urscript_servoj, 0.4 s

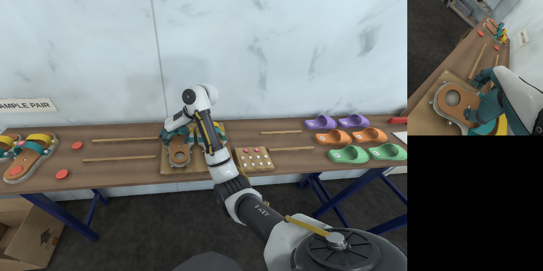R joints 42 11 96 48 -111 -46, 551 -202 87, 1 0 -100, 39 92 0, 53, tips 15 13 124, 24 81 126, 6 81 125, -10 40 66, -21 39 60. Torso joints 272. Base. Head -30 40. Camera 113 -52 582, 60 -37 -71, -49 -87 4
servoj([0.7357, 0.2005, 1.6818, 0.8350, -1.9359, -0.8087])
rq_move(114)
set_thumb([0.015, 0.013, 0.124])
set_index([0.024, 0.081, 0.126])
set_middle([0.006, 0.081, 0.125])
set_ring([-0.010, 0.040, 0.066])
set_little([-0.021, 0.039, 0.060])
set_torso([0.272])
set_base([0.000, 0.000, 0.0000])
set_head([-0.5179, 0.6982])

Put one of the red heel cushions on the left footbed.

servoj([0.7358, 0.1996, 1.6819, 0.8333, -1.9366, -0.8094])
rq_move(113)
set_thumb([0.015, 0.012, 0.124])
set_base([0.016, 0.082, -0.0326])
set_head([-0.5147, 0.6993])
